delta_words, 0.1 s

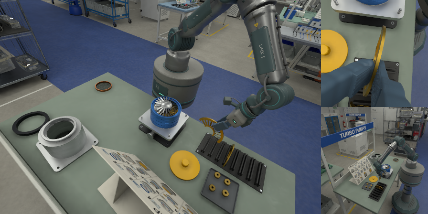R 290 477 404, -32 92 25, 70 5 71, 3. Base. Camera 647, 7 69 72, 100 -10 0

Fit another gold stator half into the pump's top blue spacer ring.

R left 10 up 4 away 4 tipaway 5 ccw 8 tipleft 1 close 3 B500500500
